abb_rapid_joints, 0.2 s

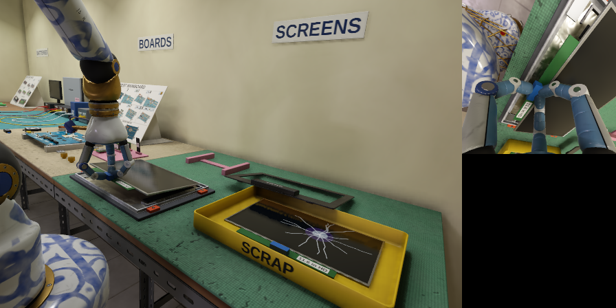R joints -32 -4 0 135 -2 45 34, 317 155 30, 7 2 -100, 100 -1 7, 6, tips 0 -19 132, 5 4 133, -5 4 133. Torso joints 376. Base. Camera 30 -413 247, 78 59 -23, 62 -78 8
MoveAbsJ [-31.8,-3.9,0.4,134.7,-1.7,45.2,33.7], vmax, fine, tool0;
g_MoveTo 5.8;
Set_thumb [0.0,-19.0,131.9];
Set_index [4.9,4.4,132.9];
Set_middle [-5.5,4.5,132.6];
Set_torso [375.8];
Set_base [0.0,0.0,0.0];

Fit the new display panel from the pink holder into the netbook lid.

MoveAbsJ [-32.0,-3.7,0.7,135.5,-1.9,43.5,34.4], vmax, fine, tool0;
g_MoveTo 8.2;
Set_thumb [0.0,-2.5,121.0];
Set_index [-15.5,-9.0,111.0];
Set_middle [14.2,-8.5,111.8];
